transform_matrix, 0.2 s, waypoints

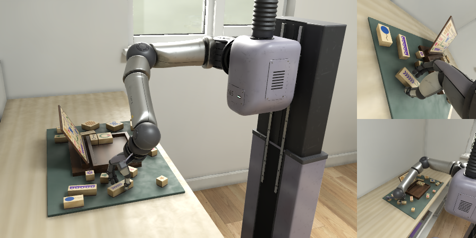R 474 -29 35, 0 0 -100, 41 -91 0, 37, tips 13 15 104, 20 64 105, 5 64 105, -8 34 56. Base. Camera 702 812 580, -41 -84 -37, -90 43 3
matrix: 0.912 0.411 -0.002 0.474 0.411 -0.912 -0.001 -0.029 -0.002 0.001 -1.000 0.035; gripper: 0.037; thumb: 0.013 0.015 0.104; index: 0.020 0.064 0.105; middle: 0.005 0.064 0.105; ring: -0.008 0.034 0.056
base: 0.000 0.000 0.000

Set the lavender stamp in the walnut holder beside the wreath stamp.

matrix: 0.911 0.411 -0.002 0.474 0.411 -0.911 -0.002 -0.029 -0.003 0.001 -1.000 0.035; gripper: 0.028; thumb: 0.013 0.020 0.104; index: 0.020 0.060 0.105; middle: 0.005 0.059 0.105
